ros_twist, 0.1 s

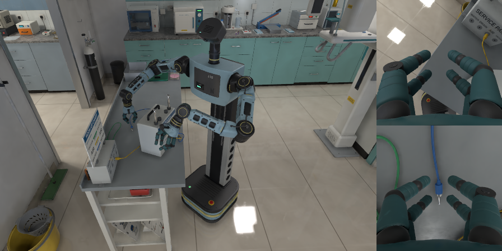R 367 -514 911, -1 -1 -100, -84 54 0, 26, tips 19 -21 131, 19 21 131, -19 21 131, -19 -21 131. L 557 68 1130, 53 -24 -81, -17 -97 17, 25, tips 19 21 131, 19 -21 131, -19 -21 131, -19 20 132. Base. Camera 1118 783 1928, -59 -55 -60, -68 73 -1

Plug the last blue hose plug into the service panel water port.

right_twist: {linear: {x: 0.005, y: -0.003, z: -0.051}, angular: {x: 0.00, y: 0.00, z: 0.00}}
right_gripper: {position: 0.022}
right_thumb: {thumb_x: 0.000, thumb_y: 0.019, thumb_z: 0.000}
right_index: {index_x: 0.000, index_y: -0.029, index_z: 0.000}
right_middle: {middle_x: 0.000, middle_y: -0.049, middle_z: -0.009}
right_ring: {ring_x: 0.000, ring_y: 0.057, ring_z: -0.008}
left_twist: {linear: {x: 0.000, y: 0.000, z: 0.000}, angular: {x: 0.00, y: 0.00, z: 0.00}}
left_gripper: {position: 0.025}
left_thumb: {thumb_x: 0.000, thumb_y: 0.000, thumb_z: 0.000}
left_index: {index_x: 0.000, index_y: 0.000, index_z: 0.000}
left_middle: {middle_x: 0.000, middle_y: 0.000, middle_z: 0.000}
left_ring: {ring_x: 0.000, ring_y: 0.000, ring_z: 0.000}
cmd_vel: {linear: {x: 0.000, y: 0.000}, angular: {z: 0.00}}
